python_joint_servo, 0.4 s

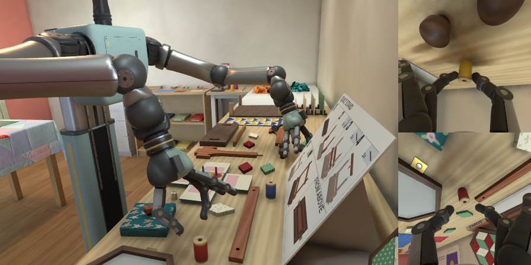R joints 69 68 -73 102 -71 -25 61, 585 -420 83, 40 -9 -91, 52 84 14, 41, tips 0 -30 144, 23 102 129, 0 29 146, -23 102 129. L joints 63 26 -56 59 -60 -26 -13, 765 160 43, 45 -25 -86, 41 91 -5, 24, tips 0 22 145, 23 -100 131, 0 -20 147, -23 -100 131. Torso joints 711. Camera 812 -830 397, -41 87 -28, 91 41 -6
right.servo_j([1.211, 1.191, -1.278, 1.787, -1.232, -0.432, 1.063])
right.gripper.move(0.041)
right.move_thumb(0.000, -0.030, 0.144)
right.move_index(0.023, 0.102, 0.129)
right.move_middle(0.000, 0.029, 0.146)
right.move_ring(-0.023, 0.102, 0.129)
left.servo_j([1.098, 0.450, -0.975, 1.036, -1.055, -0.457, -0.232])
left.gripper.move(0.024)
left.move_thumb(0.000, 0.022, 0.145)
left.move_index(0.023, -0.100, 0.131)
left.move_middle(0.000, -0.020, 0.147)
left.move_ring(-0.023, -0.100, 0.131)
torso.move(0.711)

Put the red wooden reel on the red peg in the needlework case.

right.move_index(0.023, 0.103, 0.129)
right.move_ring(-0.023, 0.103, 0.129)
left.servo_j([1.112, 0.458, -0.964, 1.066, -1.092, -0.466, -0.203])
left.gripper.move(0.007)
left.move_thumb(0.000, 0.017, 0.144)
left.move_index(0.023, -0.101, 0.131)
left.move_middle(0.000, -0.010, 0.144)
left.move_ring(-0.023, -0.101, 0.131)
